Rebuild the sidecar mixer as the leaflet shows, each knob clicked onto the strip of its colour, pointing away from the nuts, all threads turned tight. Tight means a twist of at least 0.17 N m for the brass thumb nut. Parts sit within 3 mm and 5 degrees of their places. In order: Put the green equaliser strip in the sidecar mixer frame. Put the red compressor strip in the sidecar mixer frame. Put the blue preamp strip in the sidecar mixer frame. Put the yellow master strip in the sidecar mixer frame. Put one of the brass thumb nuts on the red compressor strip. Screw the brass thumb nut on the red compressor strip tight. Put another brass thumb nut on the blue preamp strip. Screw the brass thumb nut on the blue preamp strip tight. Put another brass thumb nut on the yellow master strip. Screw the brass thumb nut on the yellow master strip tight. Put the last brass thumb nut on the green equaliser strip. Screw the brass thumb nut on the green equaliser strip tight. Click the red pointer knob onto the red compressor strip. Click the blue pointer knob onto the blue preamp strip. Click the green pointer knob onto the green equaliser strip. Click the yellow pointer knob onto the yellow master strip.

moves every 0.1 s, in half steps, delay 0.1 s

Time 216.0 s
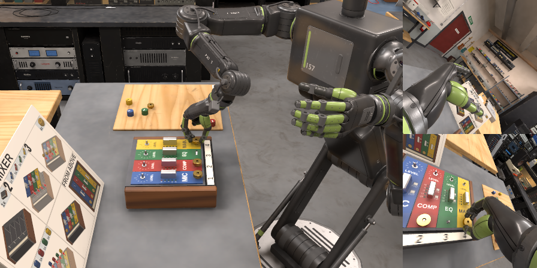C533 R500666505500600499411500545018t515530624i524562625m506563624r490543556l478542551e496598564 L549584421405491530528513595096t515512623i521394624m504394625r487393622l472396602e630664440

Rt500496500i500504500m500504500
R500498503501506499500t501495500i500507500m500506500r500499502l500499501
Ri500506500m500506500r500497503l500500503
Rm500503500r500498506l501498505
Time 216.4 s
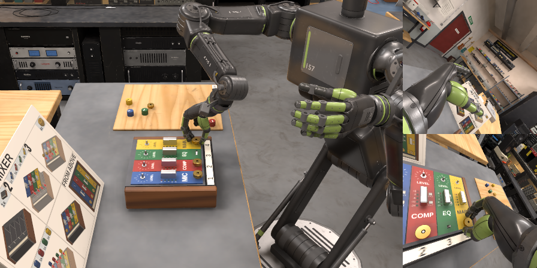C533 R500666505500600500418500557029t515525624i524569625m506569624r490541557l478541552e497595559 L549584421405491530528513595096t515512623i521394624m504394625r487393622l472396602e630664440

R503498503501494499500m500501500r500499504l500499503
R503498503500478500500m500500501l501498504
R500498503500454500500r500500502e494484527
R500498503500422500500l501499503
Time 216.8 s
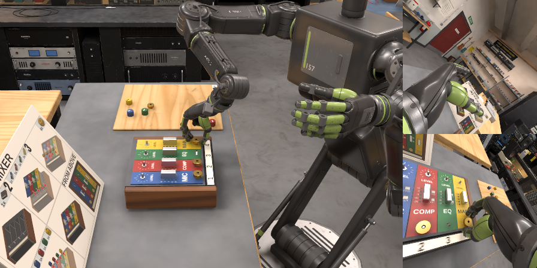C533 R500666505500600500412500547031t515524624i524570625m506570625r490540561l478539557e497594560 L549584421405491530528513595096t515512623i521394624m504394625r487393622l472396602e630664440

R501498504499400499500r500500502e491474573
R501498504499392499500r500500502
R501498504499392499500r500500502l500500501e496484603
R503498503497392500500r500500502
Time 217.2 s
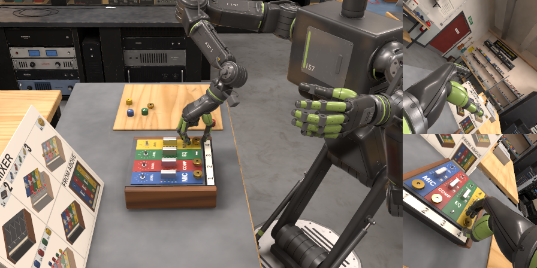C533 R500667505500600501406501465031t515524624i524570625m506570625r490540565l479539559e495589580 L549584421405491530528513595096t515512623i521394624m504394625r487393622l472396602e630664440

R501496501497394500500e509490597
R501496501499400499500
R501498501499408499500e513474547
R500498500496430498500e512462516
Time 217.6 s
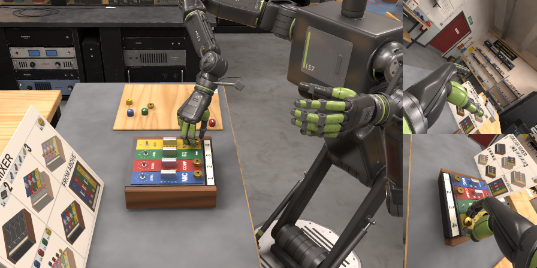C533 R500667506500600502456501410031t515524624i524570625m506570625r490540566l479539560e497585596 L549584422405491530528513595096t515512623i521394624m504394625r487393622l472396602e630664440

R500496500496452498500
R503496500499462499500
R501496501500464500500
R499496501499464501500
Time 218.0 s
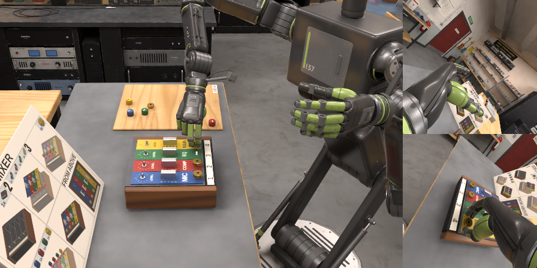C533 R500666506500600501485501401031t515524624i524570625m506570625r490540566l479539560e499579595 L549584421405491530528513595096t515512623i521394624m504394625r487393622l472396602e629664440

R497498500499462501500e494520505
R500498500500456500500e486566526
R503498503500450500500e486586529
R501498504499446499500e489580515
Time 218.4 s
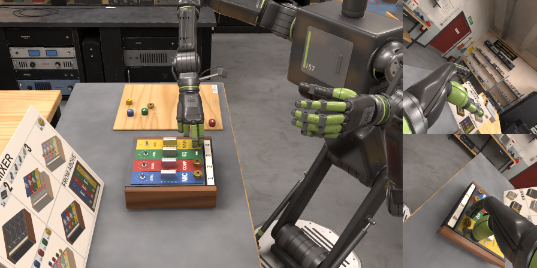C533 R499666505500600501515501401031t515524624i524570625m506570625r490540566l479539560e498583596 L549584421405491530528513595096t515512623i521394624m504394625r487393622l472396602e630664440

R500498503499444499500t500503500i500496500m500495500e491574502
R501498501499424501500t500504500e489576475
R501498501499404501500i500496501m500495500
R501498501500394500500t500503501i500496501m500495500
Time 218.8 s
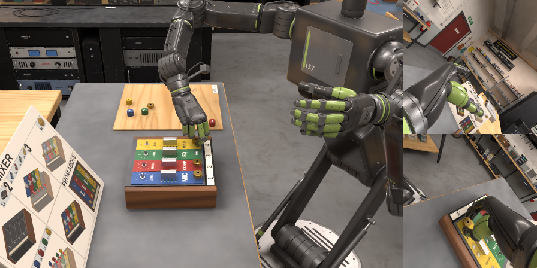C533 R499666506500600500562500422025t515527624i524567625m506566625r490540566l479539560e496600596 L549584422405491530528514595096t515512623i521394624m504394625r487393622l472396602e630664440

R500496500500392500500t500503501i500495500m500495500e493514406
R501498501500410500500t500504500i500493499m500499499
R501498501500440500500t500505499i499497499m500501499
R501498504501502501500t500506499i499496499m500497499e500498497
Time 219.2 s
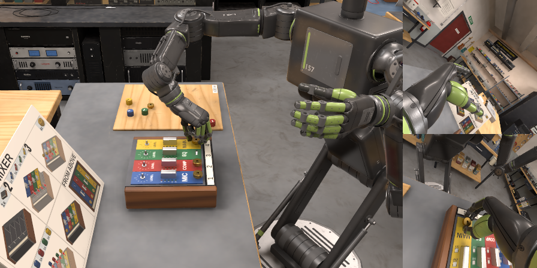C533 R499666505501600500598499481019t515529625i525563626m506563625r490540566l479539560e494605578 L549585421405491530528513595096t515512623i521394624m504394625r487393622l472396602e629664439

R501498504501566501500t501510497i499494498m500494498r500500497l500501498e500490559
R503498503500598500500t501508498i499495499m500495499l501500497
R503498503500602500500t502509498i499495499m500495499r500500497l501500497e507486585
R501498501500596500500t503510497i499495498r500500497l501501497
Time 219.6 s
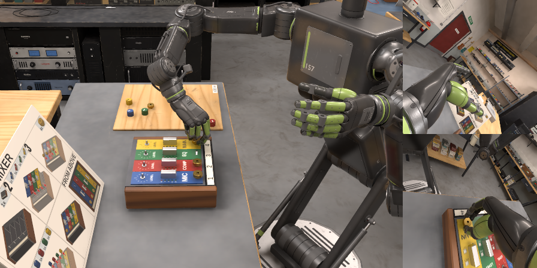C533 R499666506500600500578500438018t514530624i524562626m507563625r490540563l479539557e494604587 L549584422405491530528513595096t515512623i521394624m504394625r487393622l472396602e630664440

R503500500500590500500t503512497i499494498m499494498r500500497l501500497
R503500500500580500500t503513496i498493498m499493497r500500497l500500498e509464537
R503498500500568500500t503514496i498493498r500500497l500500498
R503498500500562500500t503515496l500500498
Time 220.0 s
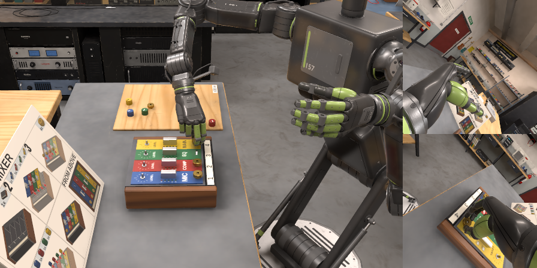C533 R499666506500600501526501404017t514530624i524562626m506562625r490540560l479539554e496598599 L549584422405491530528514595096t515512623i521394624m504394625r487393622l472396602e630664440

R504500502500560500500t503513497r500501498l500501498e504484507
R504500502500560500500t503512497i499494498m500495498
R503500500500560500500t503513496m500494498l500501499
R503500500501560501500t504515496i499493498r499501499l500501499
